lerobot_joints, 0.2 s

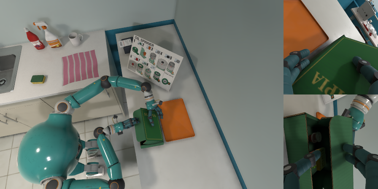R joints 119 36 -70 121 21 -97 93, 556 85 132, 92 25 -30, 31 1 95, 47, tips 0 -29 145, 12 33 146, -12 38 145. L joints 112 59 -61 63 -53 65 -99, 698 91 105, 20 -78 -59, -60 -57 55, 89, tips 0 54 145, 12 -51 147, -12 -53 146. Torso joints 323. Base. Camera 602 -253 1164, 2 46 -89, 99 -12 -4
{"right_j1.pos": 119.0, "right_j2.pos": 35.8, "right_j3.pos": -70.3, "right_j4.pos": 121.0, "right_j5.pos": 20.7, "right_j6.pos": -97.1, "right_j7.pos": 92.8, "right_grip.pos": 37, "right_thumb_x.pos": 0.0, "right_thumb_y.pos": -28.8, "right_thumb_z.pos": 145.4, "right_index_x.pos": 11.5, "right_index_y.pos": 33.1, "right_index_z.pos": 146.4, "right_middle_x.pos": -11.5, "right_middle_y.pos": 37.5, "right_middle_z.pos": 145.0, "left_j1.pos": 112.0, "left_j2.pos": 59.2, "left_j3.pos": -60.8, "left_j4.pos": 63.1, "left_j5.pos": -52.8, "left_j6.pos": 64.7, "left_j7.pos": -98.8, "left_grip.pos": 71, "left_thumb_x.pos": 0.0, "left_thumb_y.pos": 54.5, "left_thumb_z.pos": 145.2, "left_index_x.pos": 11.5, "left_index_y.pos": -51.0, "left_index_z.pos": 146.9, "left_middle_x.pos": -11.5, "left_middle_y.pos": -52.8, "left_middle_z.pos": 146.1, "t1.pos": 322.8, "forward.pos": 0.0, "left.pos": 0.0, "turn_left.pos": 0.0}

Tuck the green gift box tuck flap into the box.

{"right_j1.pos": 119.5, "right_j2.pos": 34.6, "right_j3.pos": -67.2, "right_j4.pos": 117.8, "right_j5.pos": 29.6, "right_j6.pos": -98.4, "right_j7.pos": 91.5, "right_grip.pos": 34, "right_thumb_x.pos": 0.0, "right_thumb_y.pos": -29.6, "right_thumb_z.pos": 145.1, "right_index_x.pos": 11.5, "right_index_y.pos": 29.5, "right_index_z.pos": 146.4, "right_middle_x.pos": -11.5, "right_middle_y.pos": 32.4, "right_middle_z.pos": 145.5, "left_j1.pos": 111.0, "left_j2.pos": 61.0, "left_j3.pos": -60.6, "left_j4.pos": 67.1, "left_j5.pos": -53.7, "left_j6.pos": 62.0, "left_j7.pos": -98.5, "left_grip.pos": 70, "left_thumb_x.pos": 0.0, "left_thumb_y.pos": 54.9, "left_thumb_z.pos": 146.2, "left_index_x.pos": 11.5, "left_index_y.pos": -51.0, "left_index_z.pos": 146.4, "left_middle_x.pos": -11.5, "left_middle_y.pos": -49.6, "left_middle_z.pos": 146.5, "t1.pos": 321.2, "forward.pos": 0.0, "left.pos": 0.0, "turn_left.pos": 0.0}
